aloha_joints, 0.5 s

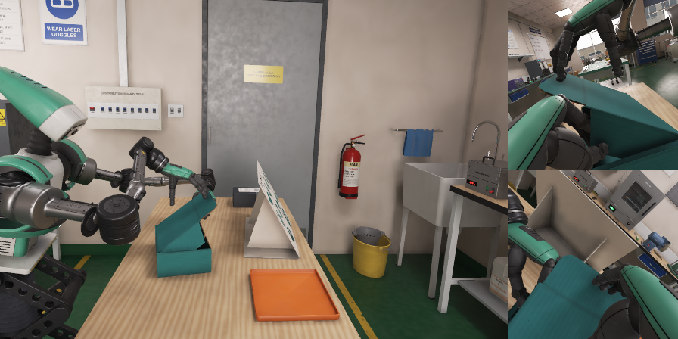R joints 92 27 -65 117 40 -103 71, 525 -10 199, 22 0 -98, 98 1 22, 94, tips 15 -8 124, 21 101 125, 4 101 125, -13 102 121, -28 101 104. L joints 75 33 -54 66 130 -84 -54, 545 67 109, -38 -49 -78, -12 87 -48, 5, tips 20 -36 125, 21 -57 127, 5 -53 125, -12 -44 120, -27 -50 109. Torso joints 169. Base. Camera 462 -1232 546, 22 95 -20, 97 -22 3
[1.315, 0.575, -0.937, 1.159, 2.263, -1.459, -0.949, 0.05, 0.020, -0.036, 0.125, 0.021, -0.057, 0.127, 0.005, -0.053, 0.125, -0.012, -0.044, 0.120, -0.027, -0.050, 0.109, 1.613, 0.464, -1.130, 2.046, 0.691, -1.805, 1.247, 0.98, 0.015, -0.008, 0.124, 0.021, 0.101, 0.125, 0.004, 0.101, 0.125, -0.013, 0.102, 0.121, -0.028, 0.101, 0.104, 0.169, 0.000, 0.000, 0.000]

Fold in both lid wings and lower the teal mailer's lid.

[1.391, 0.601, -0.882, 0.973, 2.233, -1.589, -1.016, 0.25, 0.014, -0.029, 0.124, 0.021, -0.067, 0.124, 0.004, -0.060, 0.126, -0.013, -0.056, 0.121, -0.027, -0.060, 0.109, 1.612, 0.464, -1.130, 2.046, 0.693, -1.805, 1.246, 0.97, 0.015, -0.007, 0.124, 0.021, 0.101, 0.126, 0.004, 0.101, 0.125, -0.013, 0.102, 0.122, -0.028, 0.101, 0.105, 0.169, 0.000, 0.000, -0.001]
